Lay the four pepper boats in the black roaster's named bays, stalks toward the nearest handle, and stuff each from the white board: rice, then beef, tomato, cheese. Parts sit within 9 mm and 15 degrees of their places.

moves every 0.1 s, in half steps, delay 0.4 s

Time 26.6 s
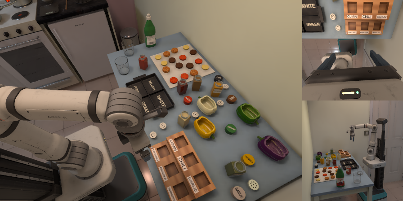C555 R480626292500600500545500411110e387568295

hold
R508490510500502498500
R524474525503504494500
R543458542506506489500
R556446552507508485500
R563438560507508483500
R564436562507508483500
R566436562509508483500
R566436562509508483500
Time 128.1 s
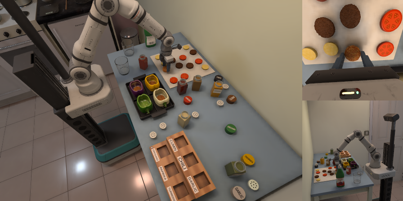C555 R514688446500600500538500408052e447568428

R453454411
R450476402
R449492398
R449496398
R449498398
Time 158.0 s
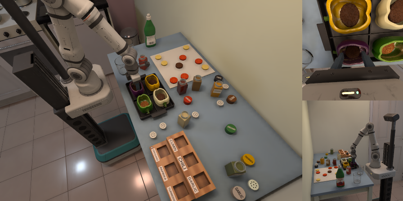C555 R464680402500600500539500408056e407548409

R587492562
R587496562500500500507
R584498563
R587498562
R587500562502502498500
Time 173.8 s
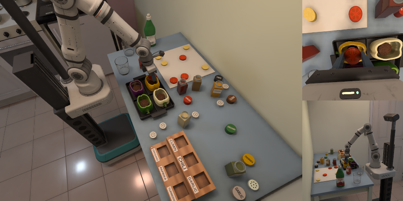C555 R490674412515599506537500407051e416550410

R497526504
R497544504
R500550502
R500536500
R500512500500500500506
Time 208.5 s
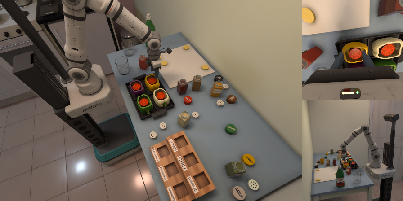C555 R496672423497600499533500406057e426554416

R541524605503502496500
R539526602502502498500
R534530587502502498500
R527532566
R514520535500502498500
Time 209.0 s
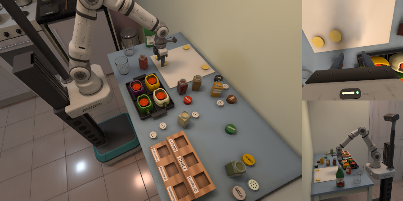C555 R505675448499600499532499405057e434559425

R504508511
hold
hold
hold
hold
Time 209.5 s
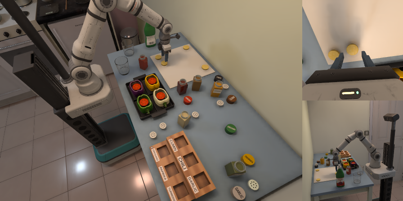C555 R512682465500600499530499405057e443567436

R500498500
hold
R500504500
R498526500
R496550499
R496558499
R498548500
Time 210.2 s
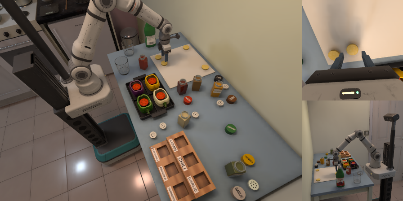C555 R512682465500600500530500405057e443567436

R498530500
R500512500
hold
hold
R500500500502500500489
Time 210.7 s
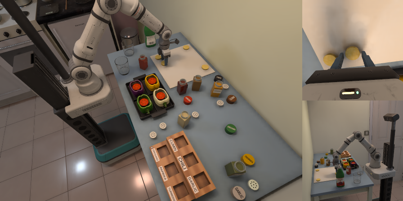C555 R511692465500600500530500405057e447571438

hold
hold
R498498500
hold
hold
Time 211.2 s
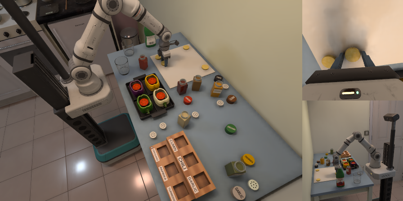C555 R511694465500600500530500405057e448572438

R500500500
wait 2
R500474500
R499450496
R488438474500498500500
R477442447
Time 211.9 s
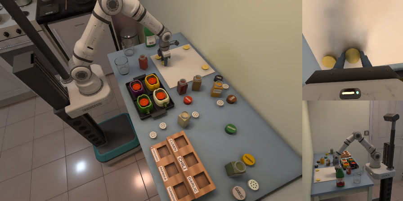C555 R511694465500600500530500405046e448572438

R468448425500498500500
R464452417500496500500
R461456412
R461460410498496500500
R460472406
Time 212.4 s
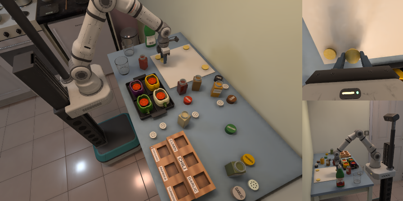C555 R509683460500600500531500405046e442565433

R460484404500496502500
R458498403500496502500
R460508406
R463514419498498500500
R473516436498498500500
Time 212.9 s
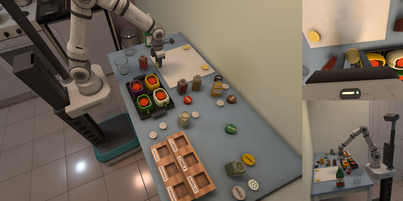C555 R498672434501600500534500406046e426554418

R486512463
hold
R500500500
hold
hold
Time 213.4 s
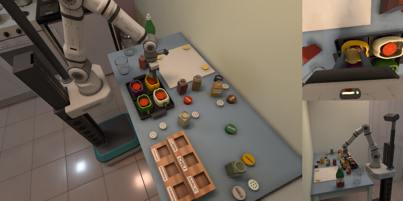C555 R490674415500600500536500407046e421552412

hold
R498514500500498500500
R496526499
R496532499500498500500
R498528500
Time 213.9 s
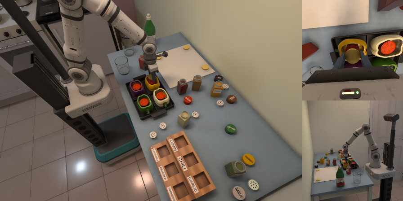C555 R489675413500600500536500407046e421552412

R498518500
R500508500500500500509
hold
hold
hold
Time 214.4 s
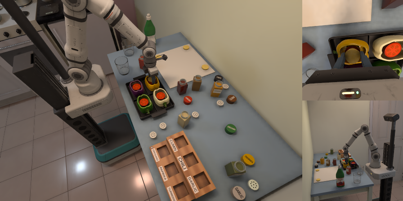C555 R489681413500600500538500407046e426554412

R500498500
hold
hold
hold
R500474500
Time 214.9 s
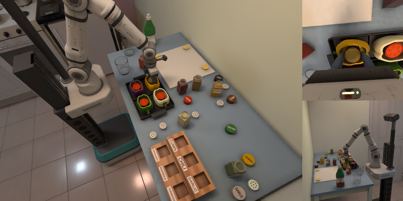C555 R489682413500600500538500407055e426554412

R506452503
R532452514502500498500
R565472525503500496500
R594490533503500496500
R605498537503500494500
R605500539503500492500
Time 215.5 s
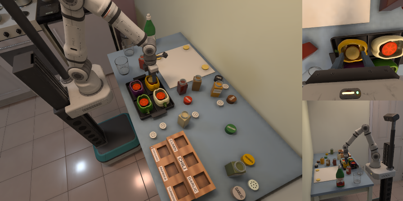C555 R490675413501600500538500407055e422552412

R605502541501498492503
R607504541501498492500
R607506539503500492500
R605506539503500492500
R605506539503500492500
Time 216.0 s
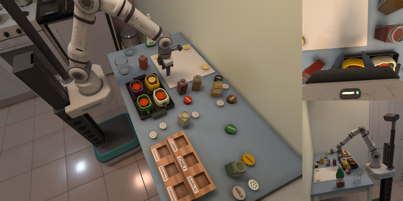C555 R514673422505600502538500407055e434558415

R607508541503500492500
R607510539503500492500
R607512537503500492500
R605512539503500492500
R605514539503500492500
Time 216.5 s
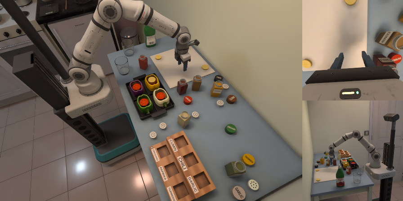C555 R542675433511599504538500408058e452571419

R603514538503500492500
R588520532503500492500
R569524524
R538516513501500496500
hold
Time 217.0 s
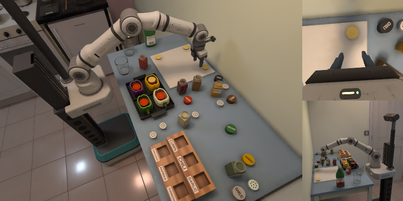C555 R569678443516598507538500408058e469592424

hold
hold
hold
hold
hold
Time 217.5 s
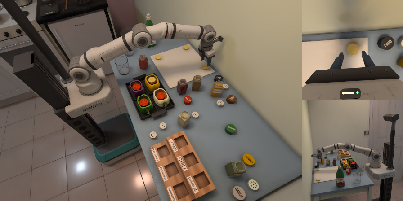C555 R581682447519598508538500408058e479611427

hold
hold
R506532503
R511560504
R513564504
R510542504
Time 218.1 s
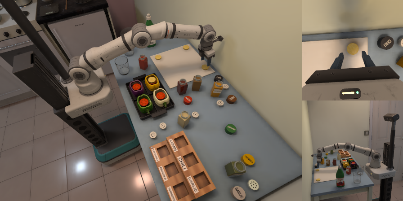C555 R581681447519598508538500408058e479611427

R502520502
R500508500
hold
R500500500500500500488
hold
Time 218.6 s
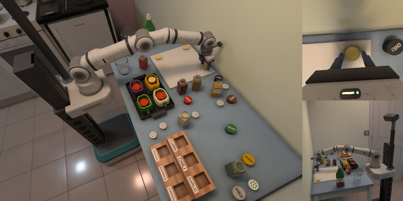C555 R583692448519598508538500408058e481619428

hold
hold
hold
hold
hold
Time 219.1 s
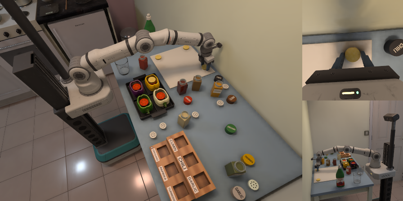C555 R583694448519598508538500408047e481620428

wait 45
R500474500
R497450495
R481434482
R457436466
R439436453
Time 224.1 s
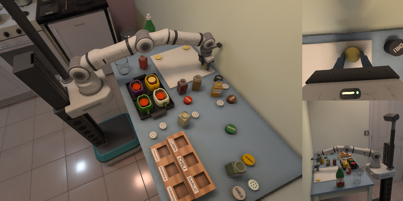C555 R583693448519598508538500408046e481620428

R430438445
R429440443
R429442443
R429442443
R427444443
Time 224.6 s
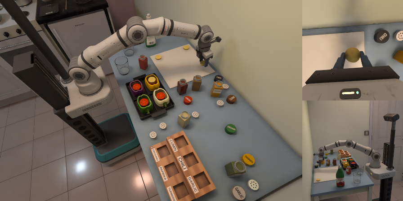C555 R572676439519598508538500408046e471595423

R425456438
R420472435
R418486433
R416494433
R416498433
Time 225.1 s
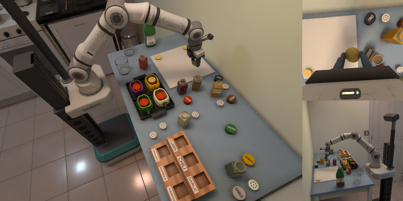C555 R554662424520598508538500408046e454573415

R416500433
R416502433
R416506433
R418514435
R420524435
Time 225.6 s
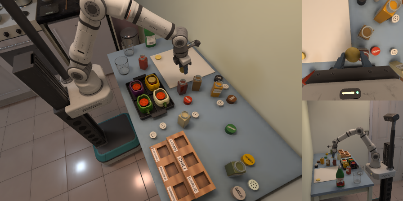C555 R534660408520598508538500408046e441562409

R425540438
R431552443
R443554454
R456546464
R475528479
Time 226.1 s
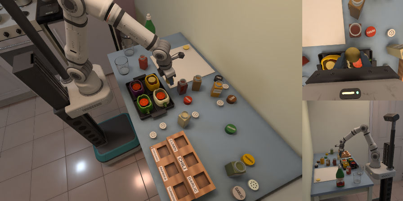C555 R511665390519598508538500408046e425554402

hold
hold
hold
hold
R500516502
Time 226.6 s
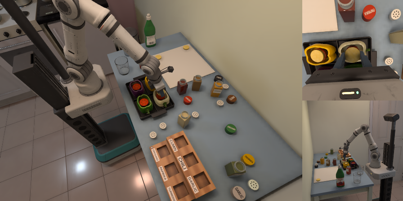C555 R502675382519598508538500408046e425554399

R498532502
R500534502
R500522500
hold
R498504500500500500509
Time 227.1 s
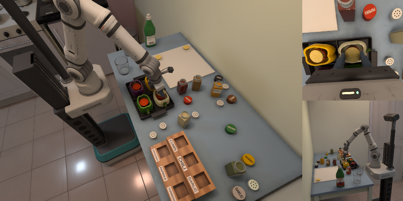C555 R502677382519598508538500408046e425555398

R500500500
hold
hold
hold
hold
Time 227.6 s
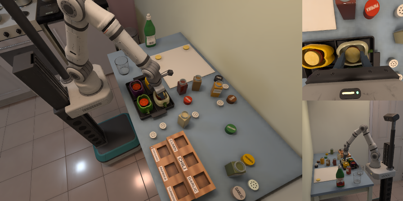C555 R502681382519598508538500408047e429556398

R500474500
R499452506
R498452536500500502500
R499468573499502504500
R501484600497504506500
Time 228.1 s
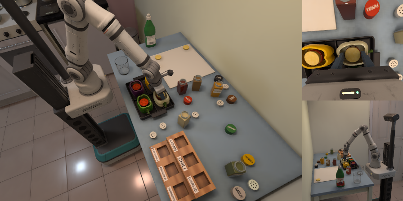C555 R502681382519598508538500408055e429556398

R501492612497504506500
R498496613499504506500
R498498613499504506503
R498500615499504508500
R498502615499504508500
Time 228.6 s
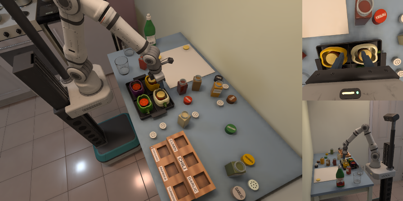C555 R502672398516598506537500407055e422553404

R500504616499504506500
R498508613499504506500
R500512614499504506500
R500514614499504508500
R500516614499504506500
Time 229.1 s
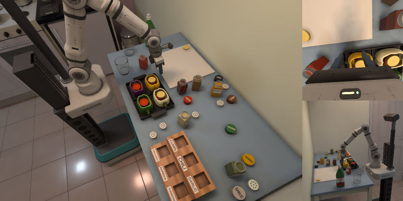C555 R501672428511599503533500406058e424553415

R498518613499504506500
R498518613499504506500
R499520609499504506500
R500524593501504506500
R500526571501504504500
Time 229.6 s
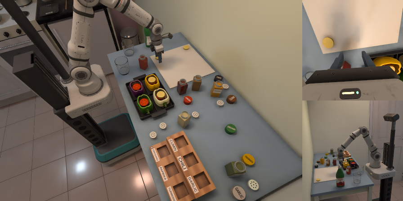C555 R501676461505600501529499404058e431559431

R499518538
R500508514
hold
hold
hold
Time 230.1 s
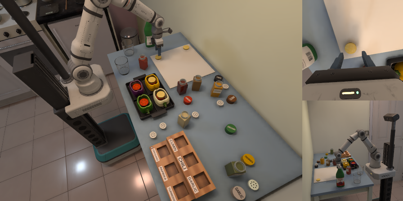C555 R501681481500600500526500403058e437565442

R500530500
R500560500
R500564500
R502544500
R498522500
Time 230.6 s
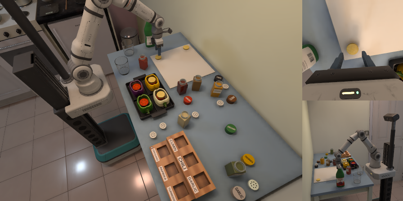C555 R501682482501600500526500403058e437566443

hold
R500502500
R500500500500500500488
hold
hold
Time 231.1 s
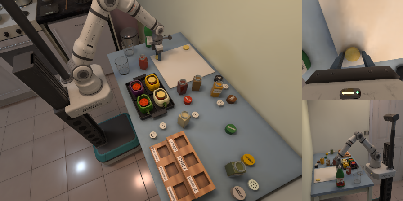C555 R501694482500600500526500403058e443571446

hold
hold
hold
hold
hold
hold
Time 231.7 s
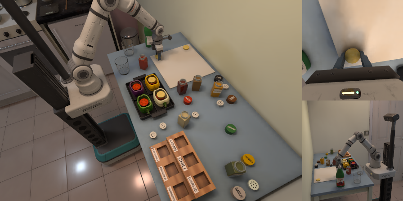C555 R501694482500600500526500403046e443571446

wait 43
R500474498
R499450494
R499442469500498500500
R497450438
R495458414500496502500
R490462405500496500500
R485466402500496500500
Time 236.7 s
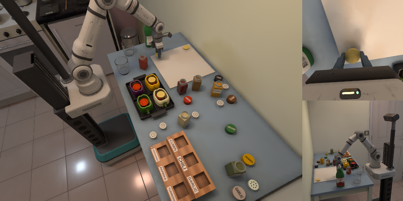C555 R501687481500600500526500403046e440569445

R479466401500496500500
R475468400498494500500
R470470401498494500500
R464478402
R458488403500496502500
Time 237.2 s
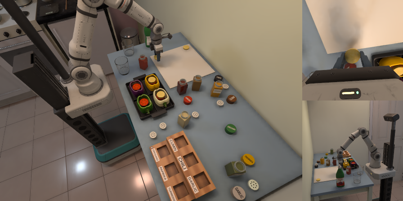C555 R498677459500600501529501404046e433560432

R451496406500494502500
R447500408
R442502411498496500500
R438504414498494500500
R433506419
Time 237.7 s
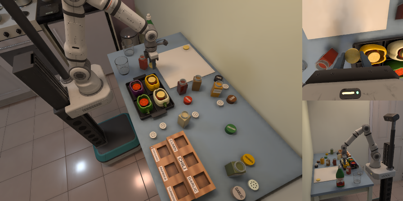C555 R488672431500600501534501406046e419551417

R430510423500496500500
R436512434500496500500
R450514451498496502500
R470510472498498502500
hold
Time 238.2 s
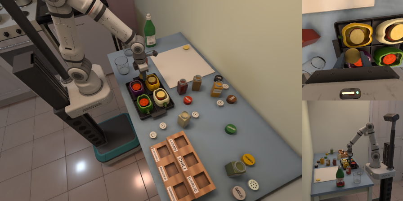C555 R473673411500600501537501407046e409548411

hold
hold
hold
R498512502
R496524501
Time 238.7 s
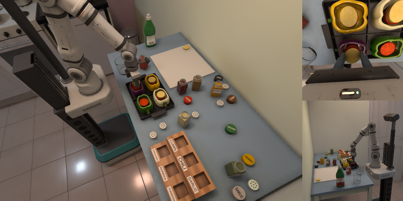C555 R464675402500600500540500408046e402547409

R496532501
R498530500
R498518500
R500506500500502500509
hold
hold
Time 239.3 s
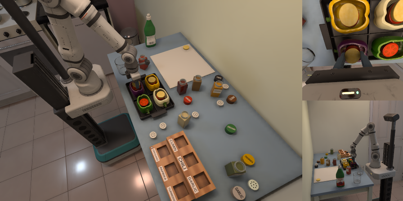C555 R464680402500600500540500408046e407548409

hold
hold
hold
R500474500
R503452505
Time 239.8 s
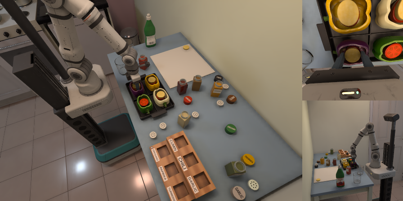C555 R464681402500600500539500408055e408548408

R523452528500500498500
R547470555
R570486575500500498500
R577494584503500496500
R578496589
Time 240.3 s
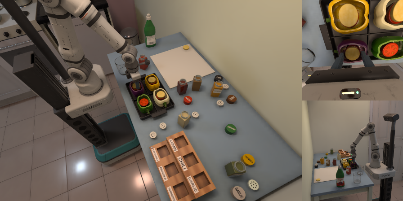C555 R464677402500600500539500408055e404547409

R578498589503500496503
R580500589503500496500
R580500587503500494500
R578502587
R578504587503502496500
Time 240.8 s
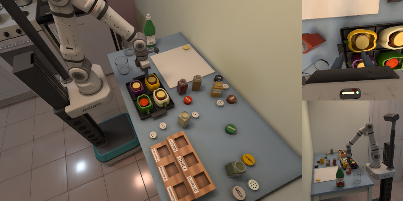C555 R480672421502600501539500408055e412549414

R580506589503502494500
R580506589
R578506587501500494500
R580508587
R578508587503500496500
